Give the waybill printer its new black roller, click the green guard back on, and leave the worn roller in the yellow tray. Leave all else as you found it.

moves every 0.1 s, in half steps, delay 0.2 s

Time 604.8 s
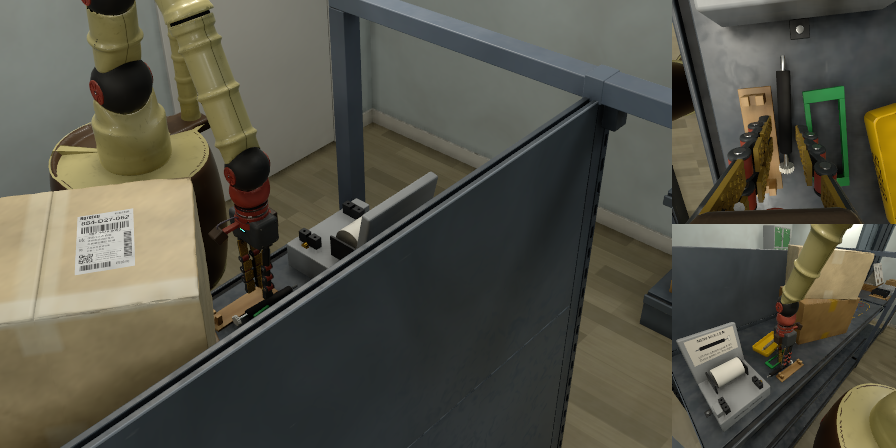C537 R452794597500600500568500427027e413637639

R497502501
R497516501
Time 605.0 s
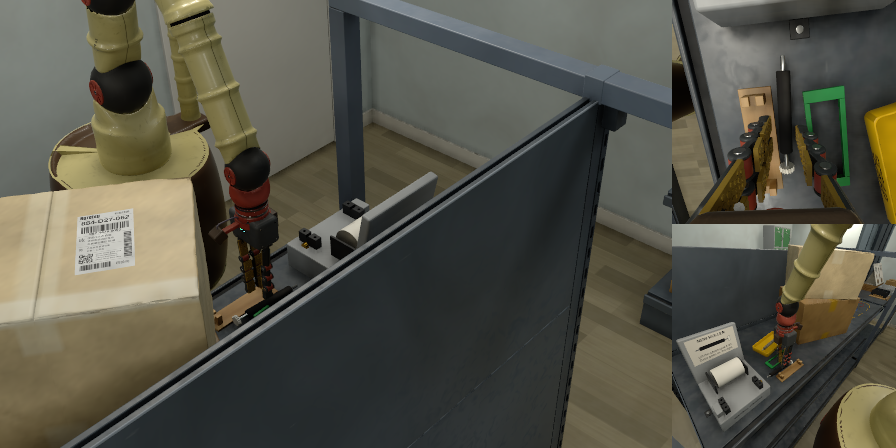C537 R452794597500600500568500427027e413637639

R497530501
R497532501
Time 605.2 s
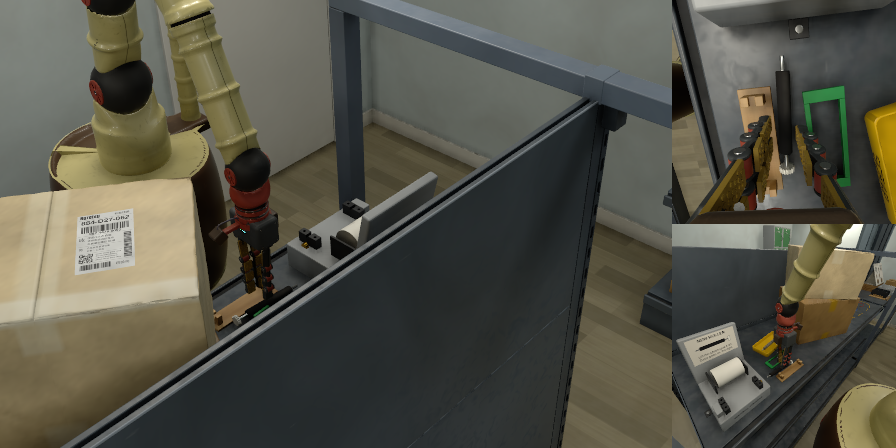C537 R452795597500600500568500426027e414637638

R497524501
R497520501
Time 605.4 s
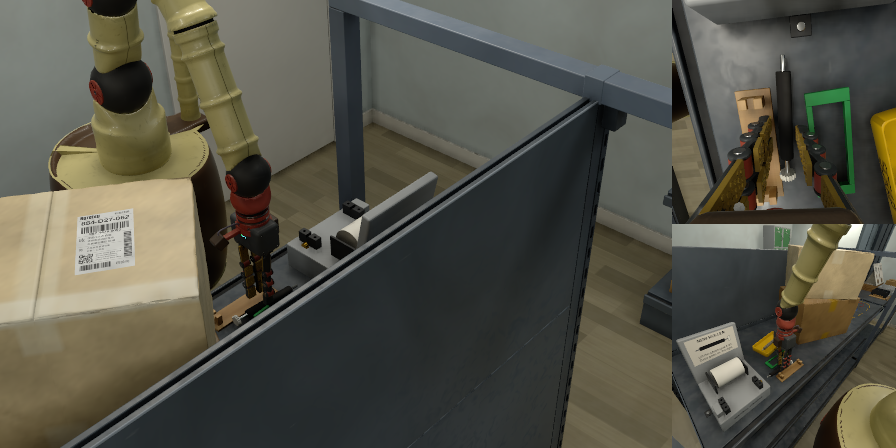C537 R452800597500600500568500426027e416640636

R496516500
R496508500
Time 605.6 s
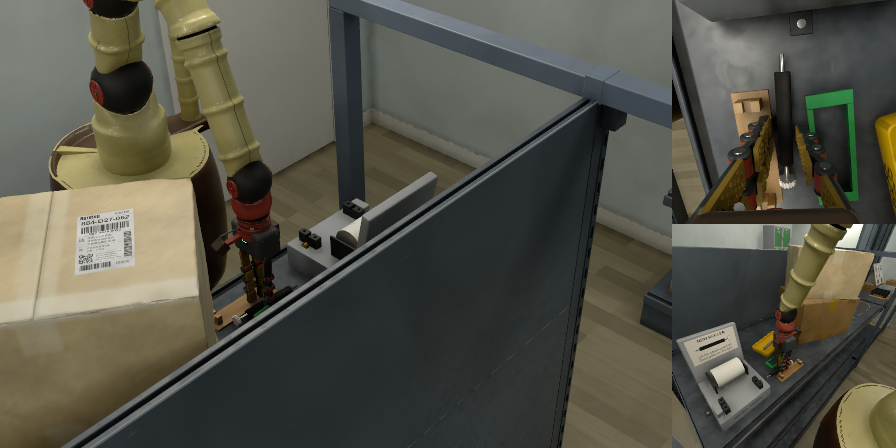C537 R452802597500600500568500426027e417641635

hold
R497500501500500500473
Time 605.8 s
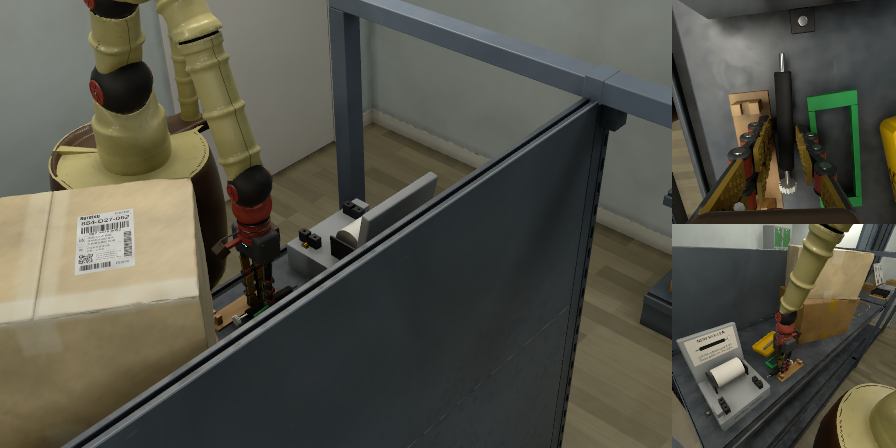C537 R452803597500600500568500426027e418642634

hold
hold
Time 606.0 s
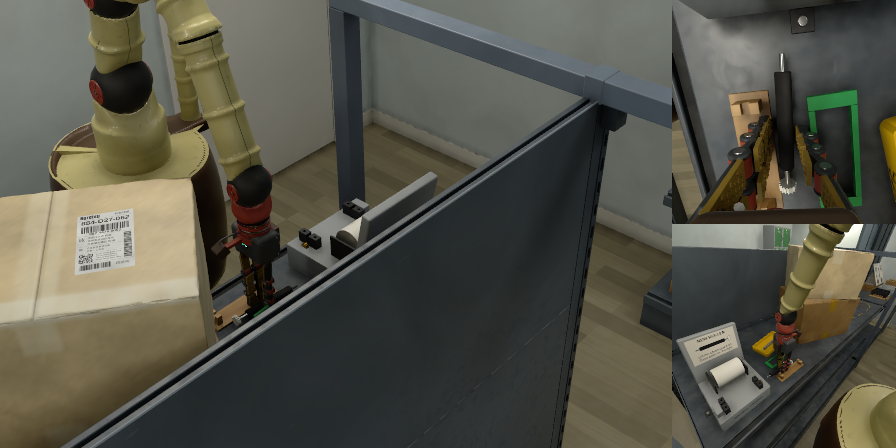C537 R452803597500600500568500426027e418642634

hold
hold
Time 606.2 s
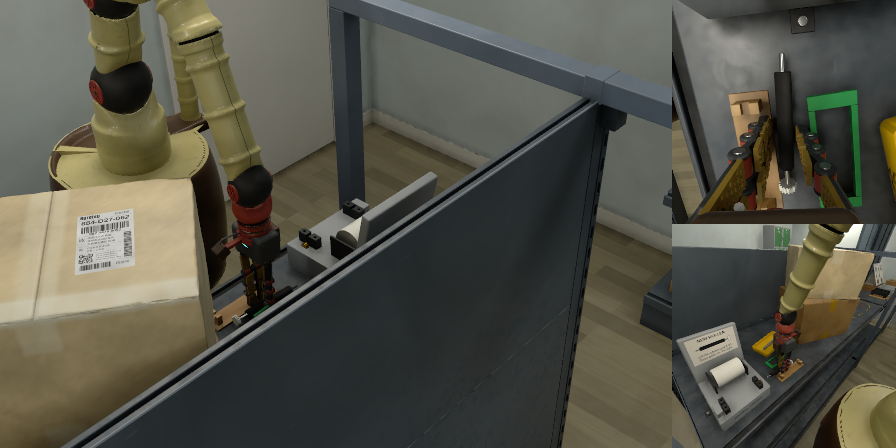C537 R452803597500600500568501426027e418642634

hold
hold
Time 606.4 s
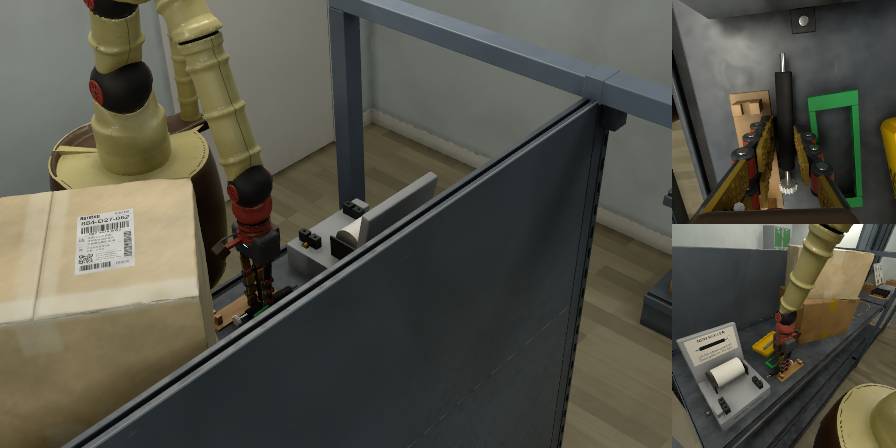C537 R452804597500600500568501427019e418642634

hold
hold
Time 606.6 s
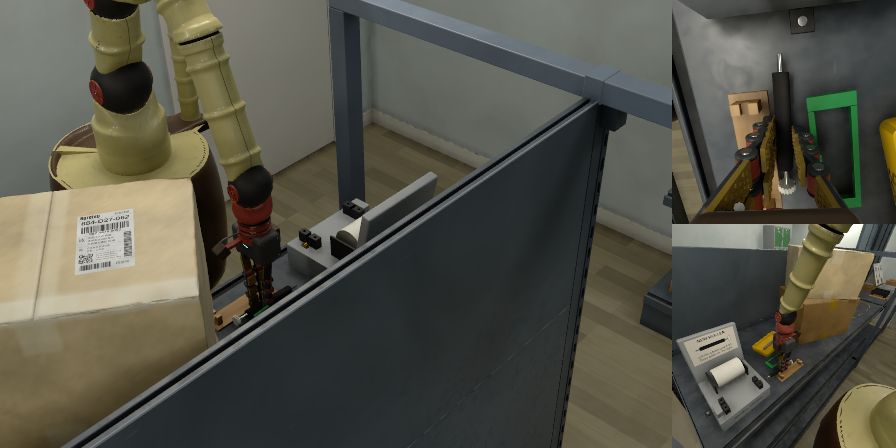C537 R452804597500600500568500427017e418642634

hold
hold
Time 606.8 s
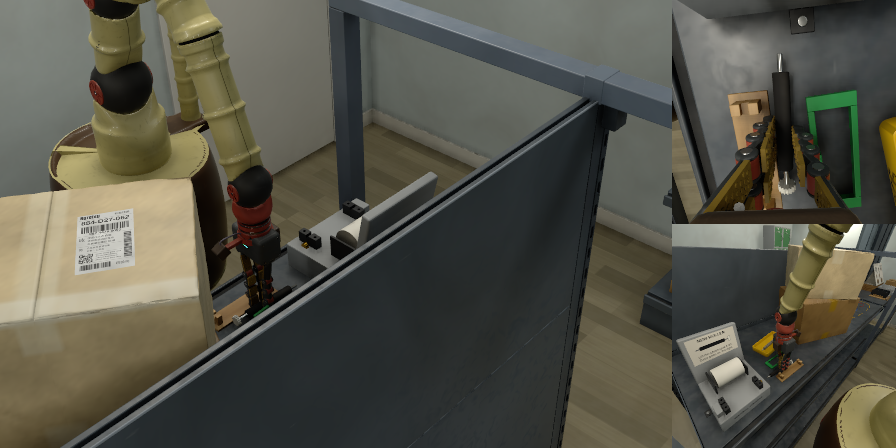C537 R452804597500600500568500427017e418642634

hold
R496482500
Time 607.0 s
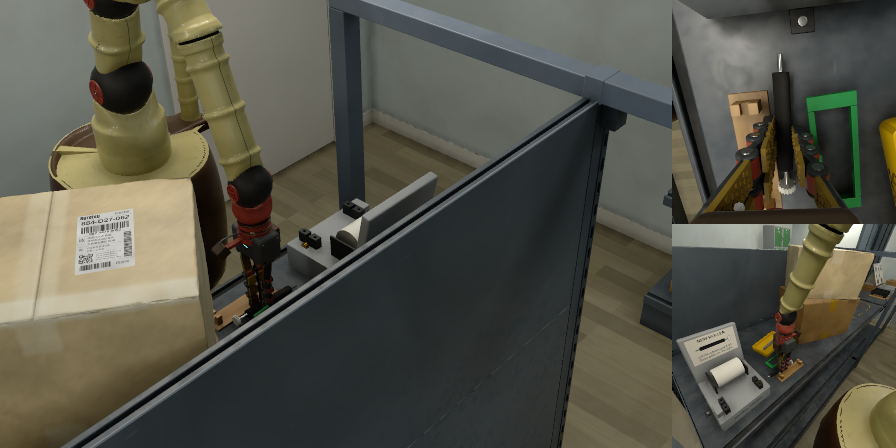C537 R452804597500600500568500427017e418642634

R496464500
R497446501
R499434506
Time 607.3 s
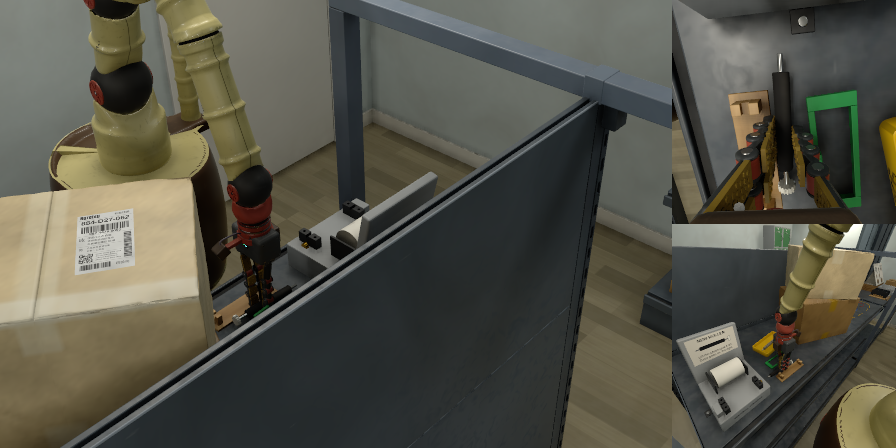C537 R452803597500600500568500427017e417642634

R504418515501498498500
R511410528
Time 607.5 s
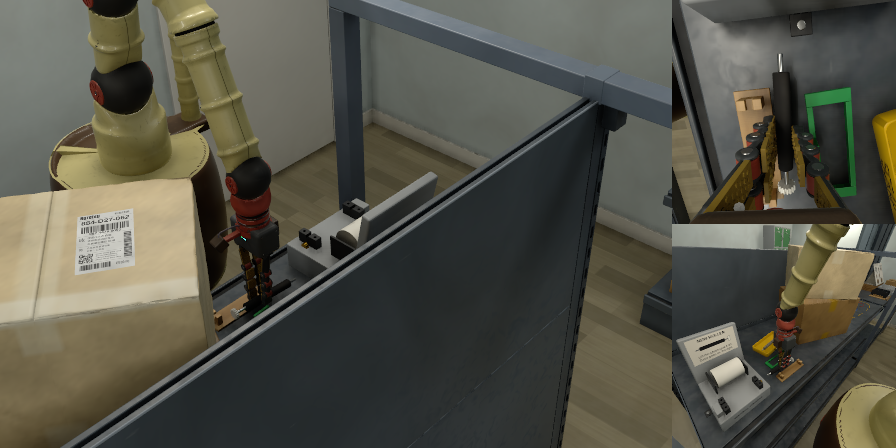C537 R452798597500600500568500426017e415639637

R527416546500498500500
R538432565502496501500
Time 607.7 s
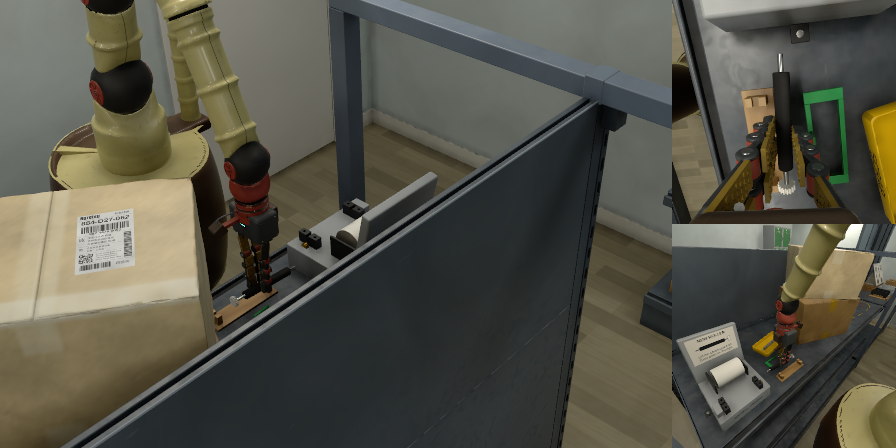C537 R452790599500600500568500427017e411634642

R549452574
R555466579503496499500
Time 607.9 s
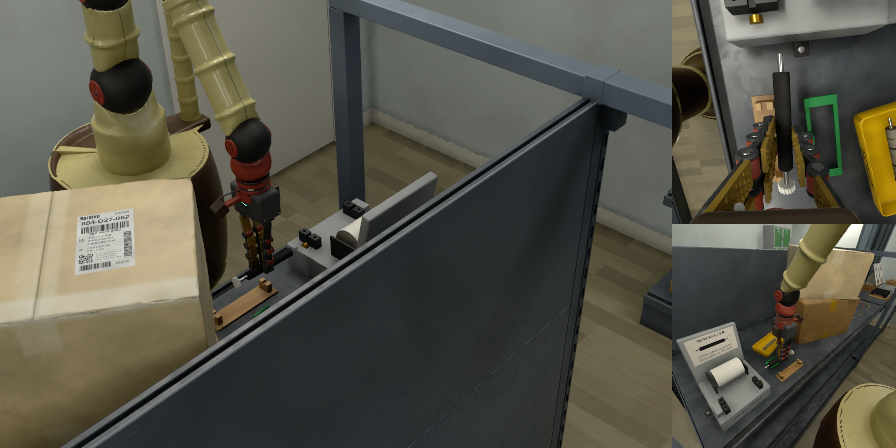C537 R455781603501600499568499427017e408629649

R562478580503496499500
R563486581503496499500
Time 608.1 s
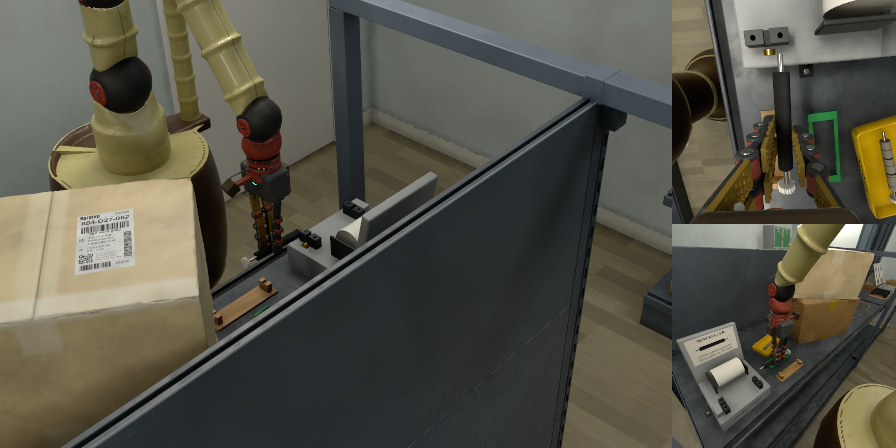C537 R461775613500600499570499428017e407626657

R564496579
R562506578504498497500
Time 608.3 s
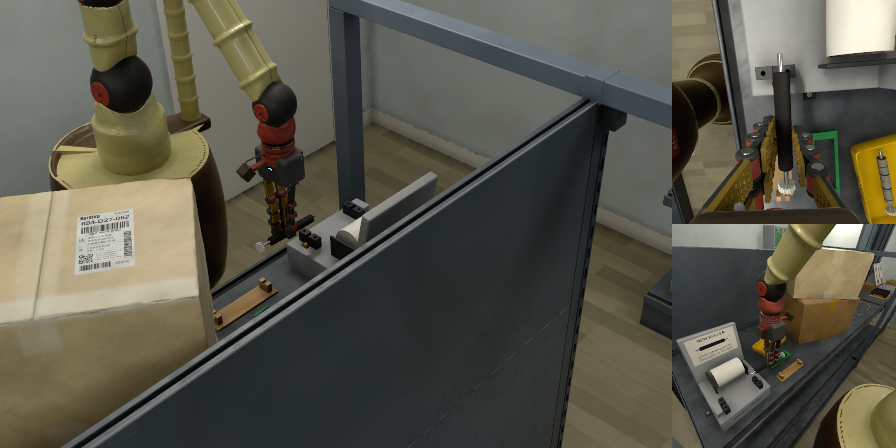C537 R468773621500600499571500429017e409626660

R556522569504496497500
R544534556
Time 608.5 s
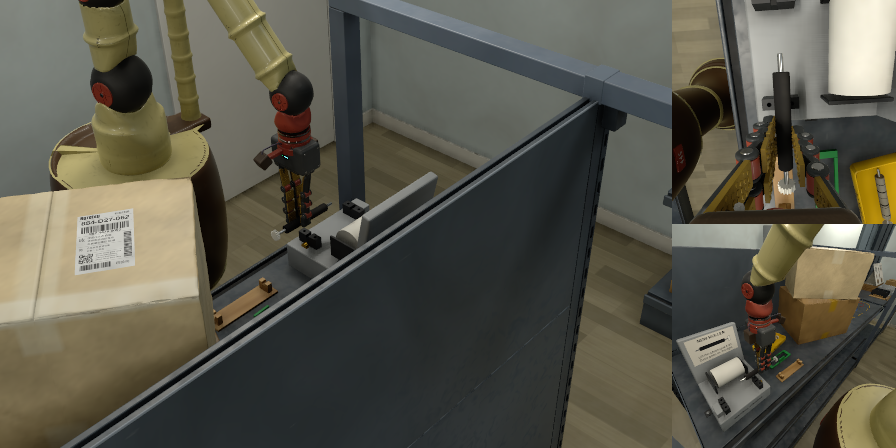C537 R474772628500600500571500430017e411626661

R528538535
R512532517
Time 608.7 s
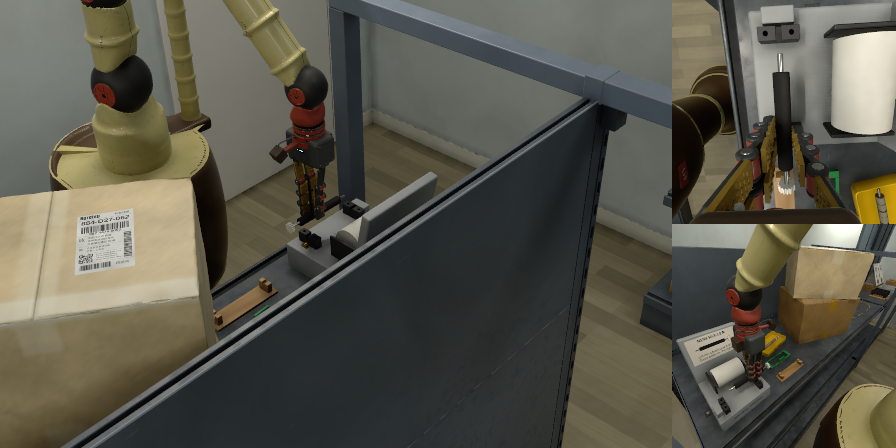C537 R480775635500600500572500430017e415627663

R502516505
hold
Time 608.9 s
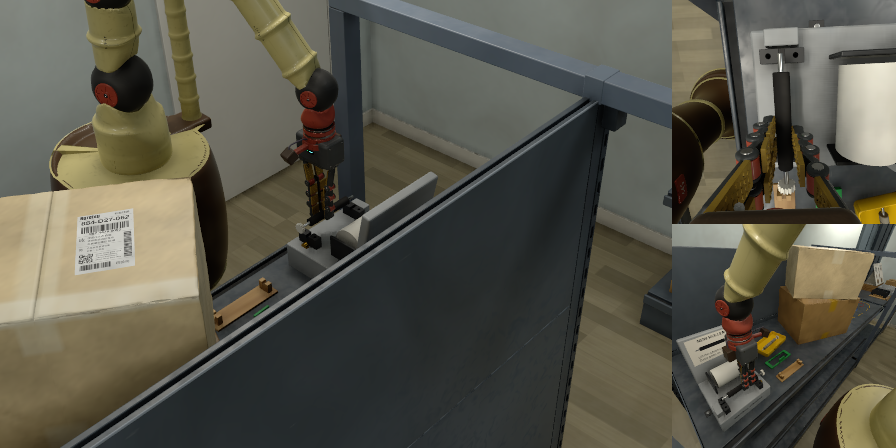C537 R484779640500600501572500431017e419630663

hold
hold
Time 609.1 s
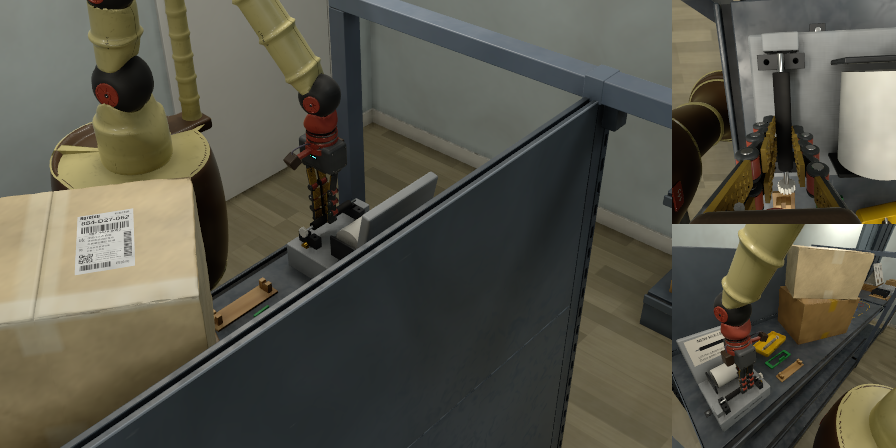C537 R484781640501600501572500431017e421631663

R499500502
R499502502
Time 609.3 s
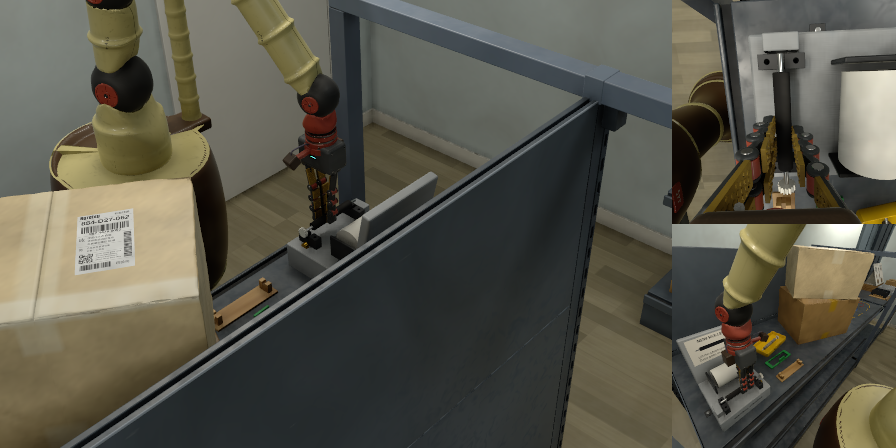C537 R484781640501600501572500431017e421631663

R497506501
R496508500
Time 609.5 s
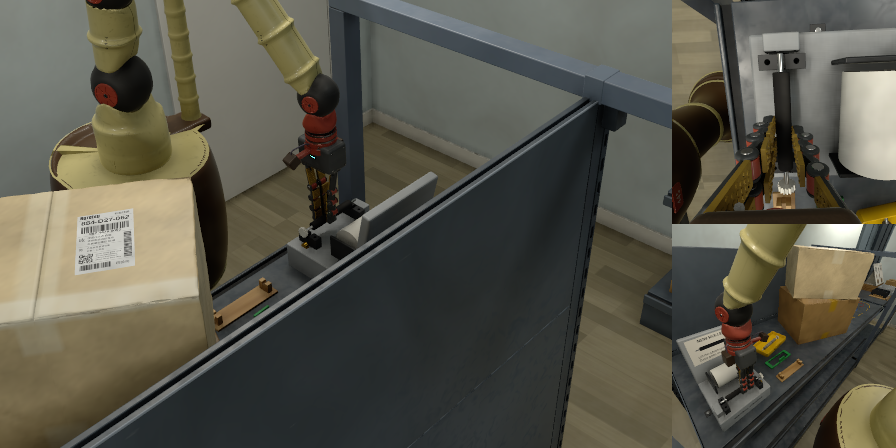C537 R484782640501600501572500431017e421631663

R496508500
R496506500
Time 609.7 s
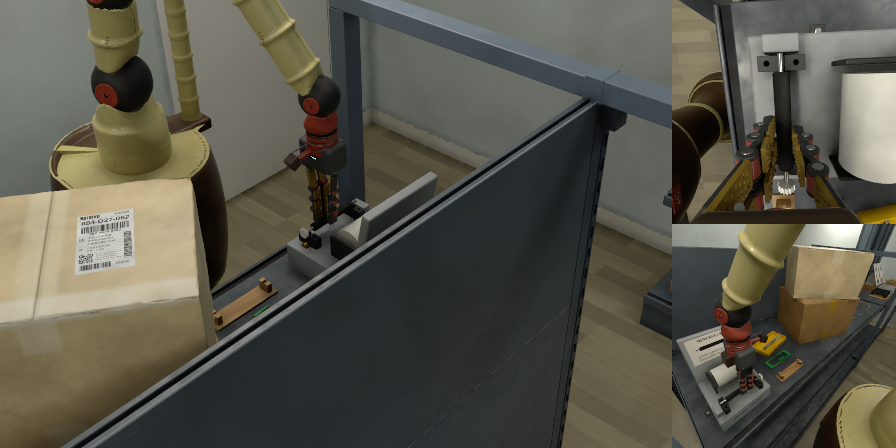C537 R485782640501600501572500431017e422631662

R496506500
R498506499
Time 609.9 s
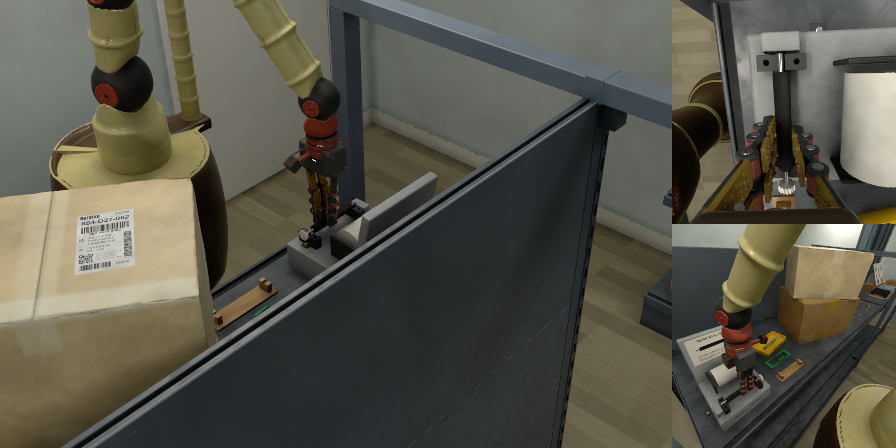C537 R485784640501600501572500431017e423632662

R496508500
hold
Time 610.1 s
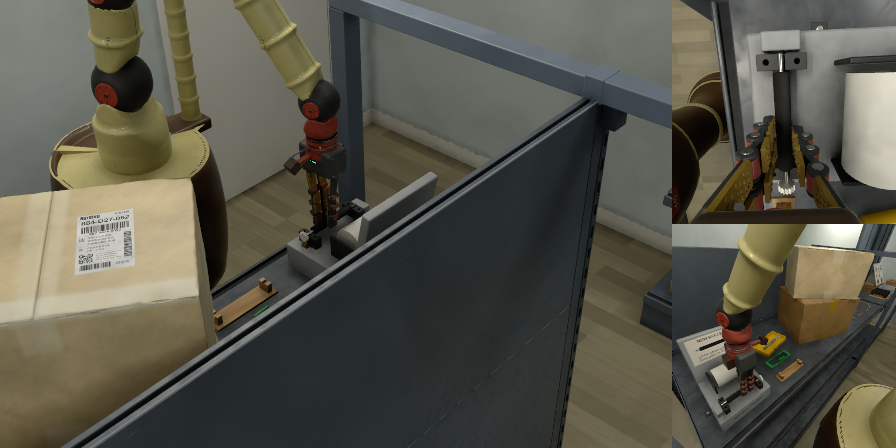C537 R485785640501600501572500431017e423632662

hold
R497500501500500500514
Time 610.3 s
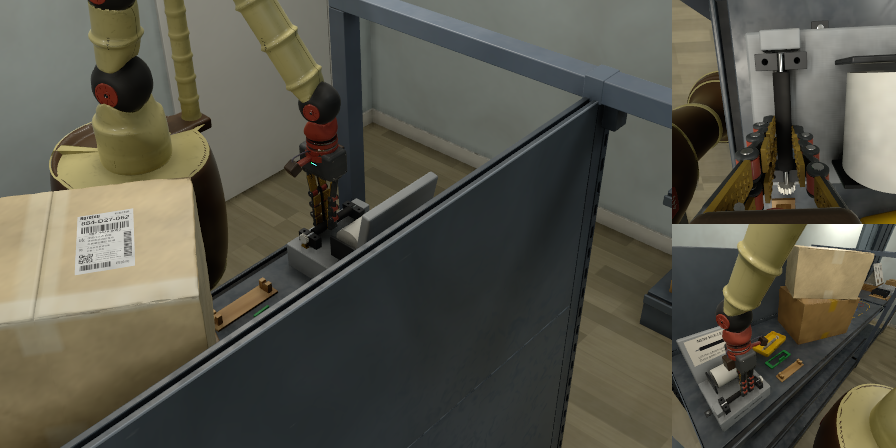C537 R484786640501600501572500431017e424633662

hold
hold
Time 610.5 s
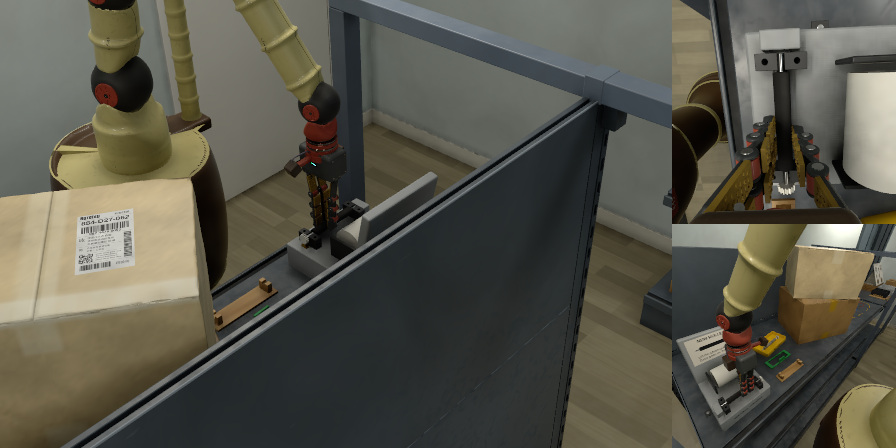C537 R484786640501600501572500431017e424633662

hold
hold
hold
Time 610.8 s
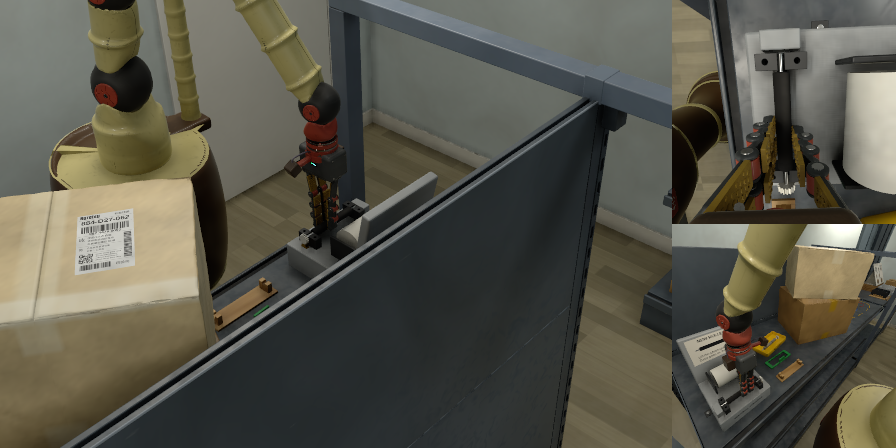C537 R484786640501600501572500431017e424633662

hold
hold
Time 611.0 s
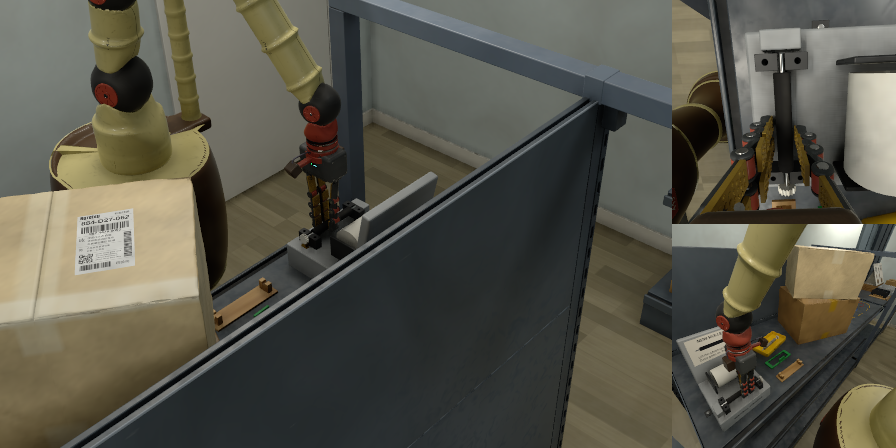C537 R485786640501600501572500431027e424633661

R496492500
R496478498
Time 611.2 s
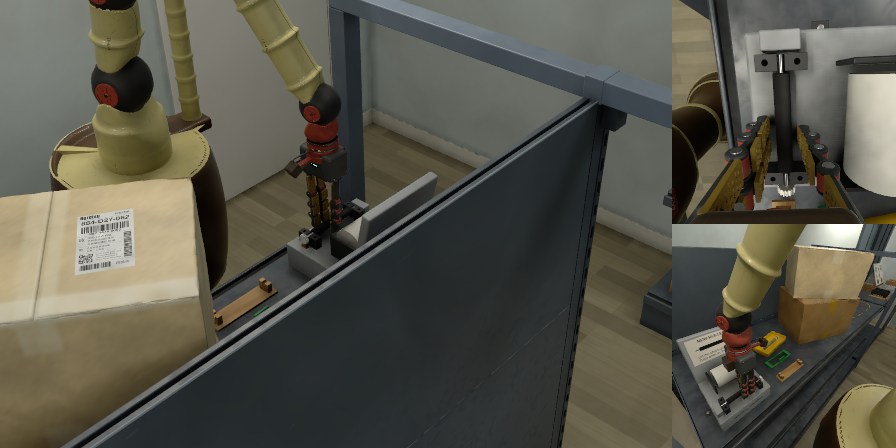C537 R485786640501600501572500431031e424633662

R495464497
R487452490
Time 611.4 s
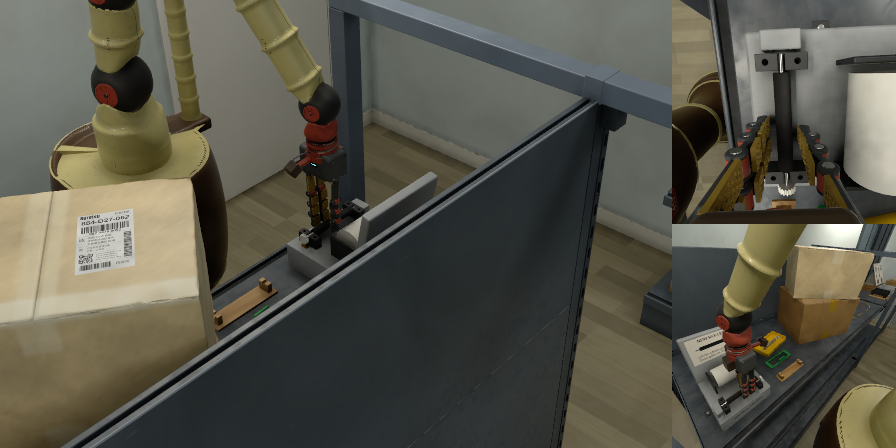C537 R484786640501600501572500431031e424633662

R475450477
R462454453
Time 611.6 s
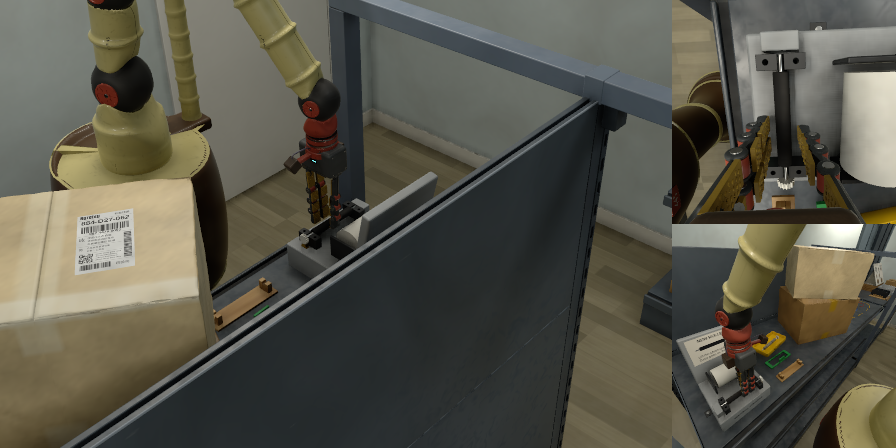C537 R485783640501600501572500431031e422631662

R448466431500498500500
R444482418
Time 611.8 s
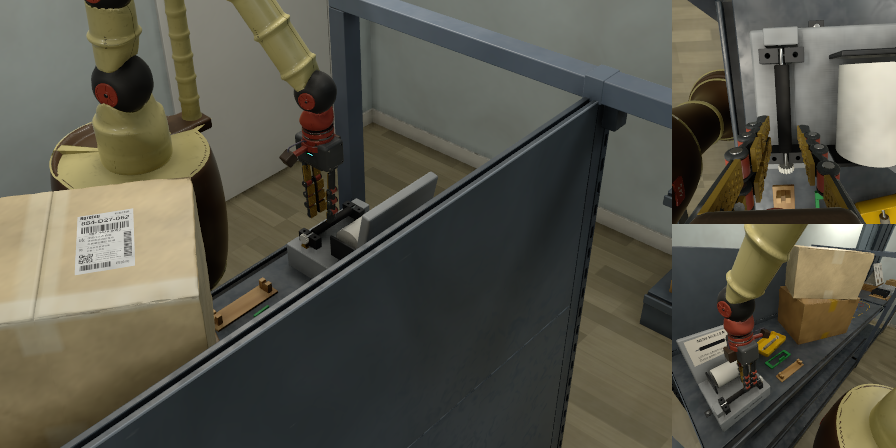C537 R482777638501600501572500431031e417629663

R446498413499498502500
R449510412499496502500
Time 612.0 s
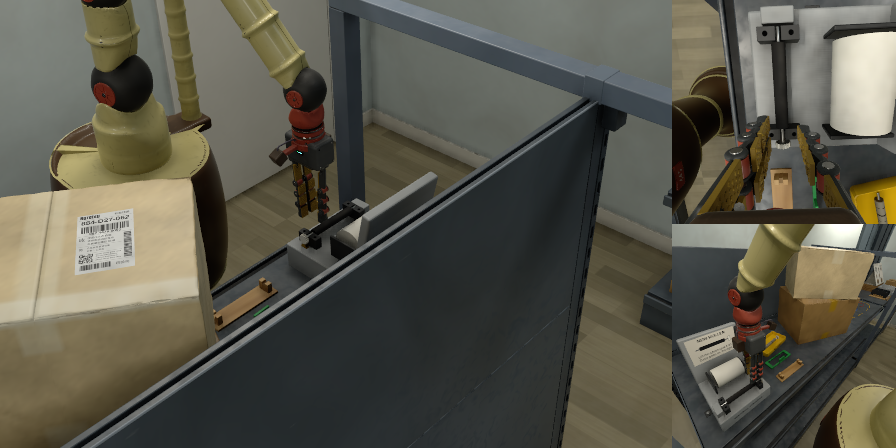C537 R477774631502600501573500431031e413627661

R452516411
R452520411497496501500
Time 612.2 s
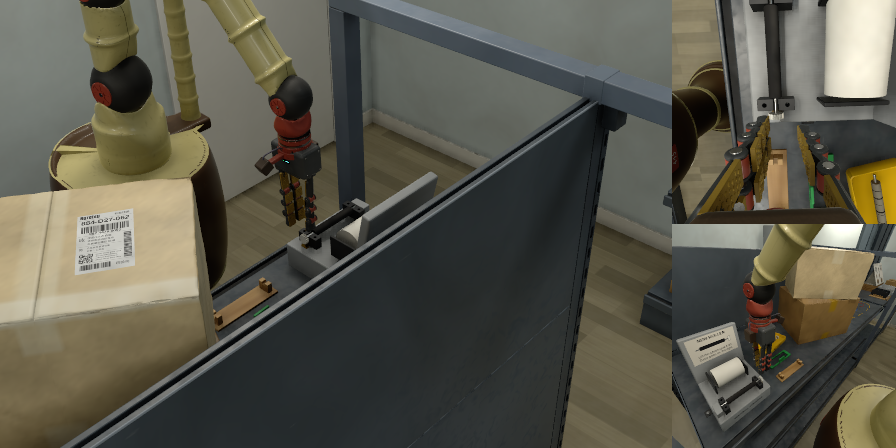C537 R472773622502600502573500432031e411627658

R452524411
R453530413496498503500
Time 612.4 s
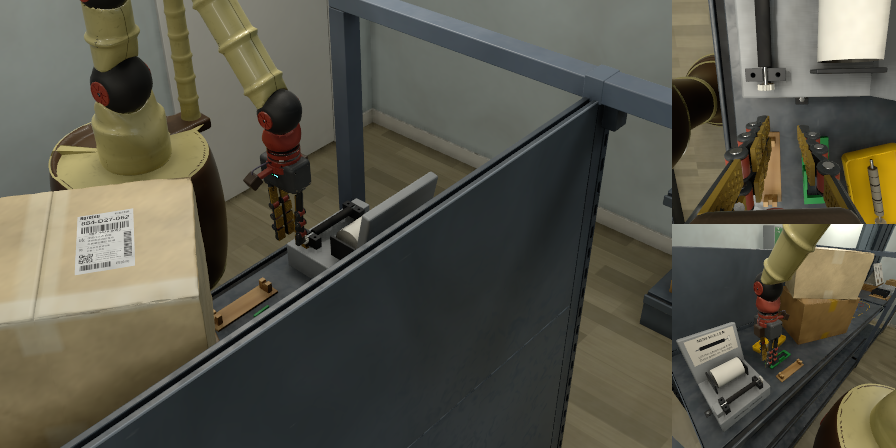C537 R467775612501600502574500433031e410628653

R453538418496498503500
R459546427
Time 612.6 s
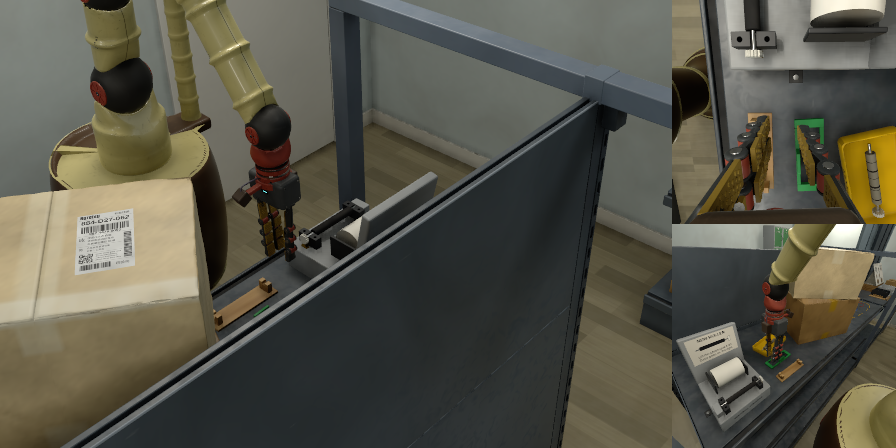C537 R462778603501600502575500434031e410630648

R464550441497498501500
R475546464
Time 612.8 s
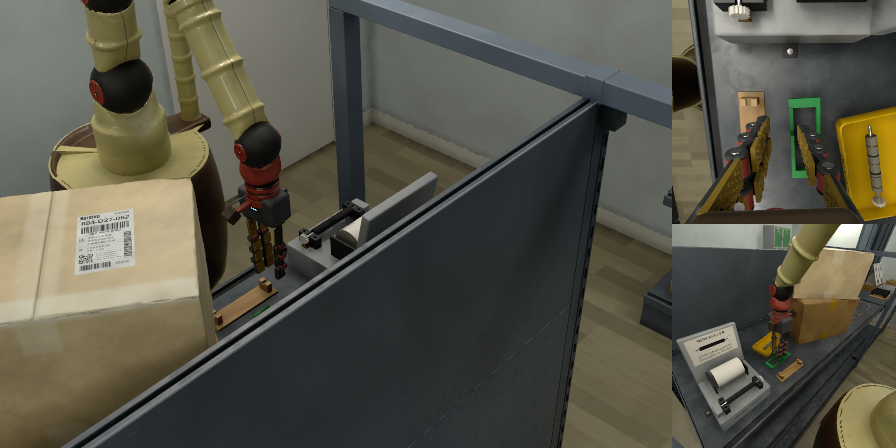C537 R457782594500600501575501434031e411632642

R486536482
R495518496
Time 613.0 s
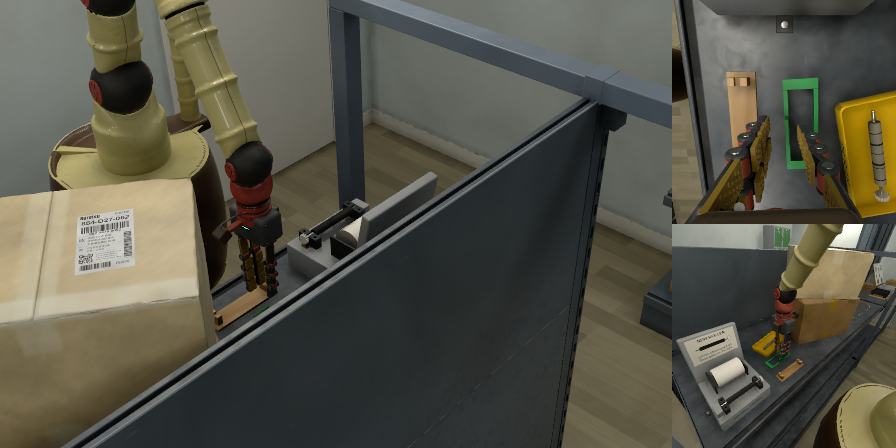C537 R454787587500600501576501435031e412636636

hold
hold
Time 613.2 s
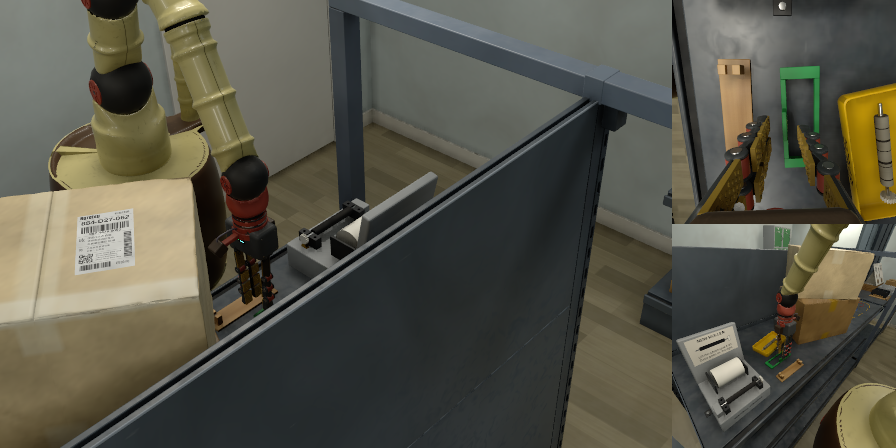C537 R452792584500600501576501435031e413639633

hold
R497516501
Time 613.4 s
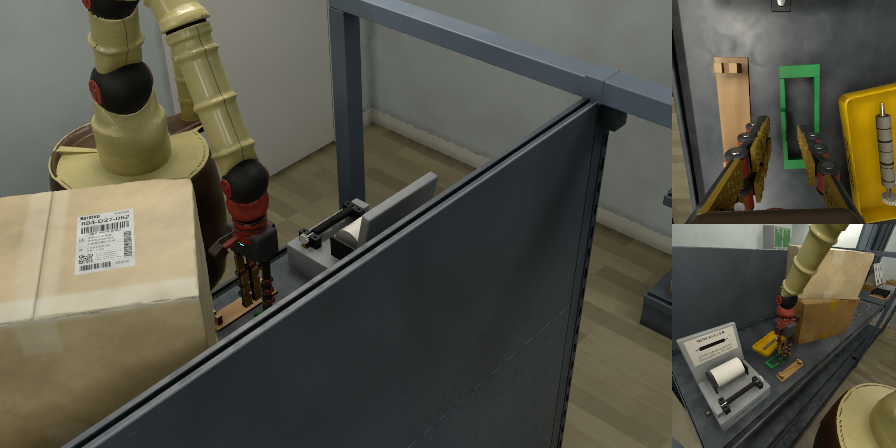C537 R452792585500600500576500435031e413638633

R497532501500500500469
R497538501
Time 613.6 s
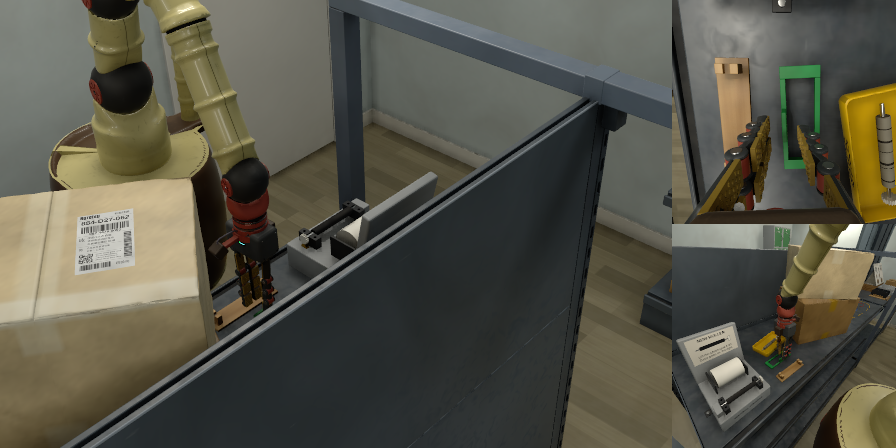C537 R452792585500600500576500435031e413638633

R498530499
R497516501
